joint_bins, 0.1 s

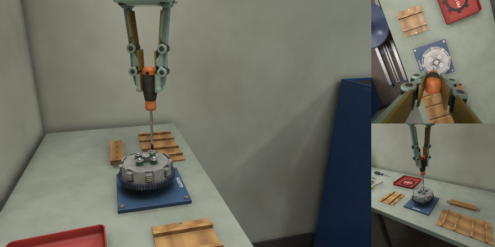R joints 3 32 100 0 48 -107, 793 -38 273, 0 0 -100, 97 24 0, 31. Torso joints 153. Base. Camera 429 524 395, 42 -85 -32, -90 -44 0

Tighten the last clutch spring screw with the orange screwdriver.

128 128 128 128 128 128 31 128 128 128 128
